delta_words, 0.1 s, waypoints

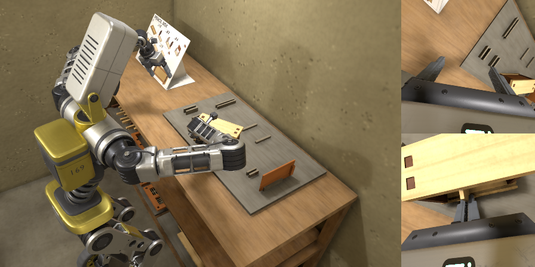R 78 950 1053, 27 81 53, 89 1 -46, 5. L -153 807 1355, 38 91 14, 82 -27 -51, 99. Base. Camera 1014, 3 65 76, 100 -5 0

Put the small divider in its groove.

R right 9 away 17 cw 1 close 5 L up 1 tipnear 1 B500500500
